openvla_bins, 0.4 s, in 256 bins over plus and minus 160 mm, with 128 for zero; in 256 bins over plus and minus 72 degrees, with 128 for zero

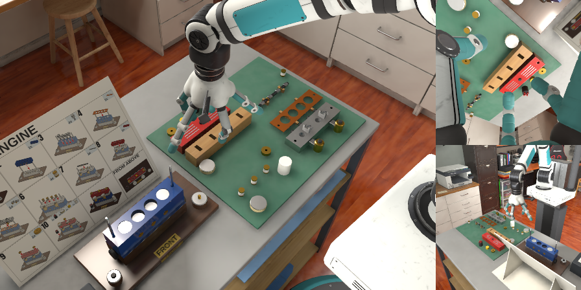R -18 -52 965, -1 63 78, -51 -67 53, 73, tips 0 -52 147, 112 -37 129, 24 33 143, -24 33 143, -110 -35 132. Base. Camera 951, 1 -63 -78

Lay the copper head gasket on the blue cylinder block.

157 108 151 127 154 161 67 128 139 120 128 128 128 122 120 123 134 120 123 128 128 128 128 128 128
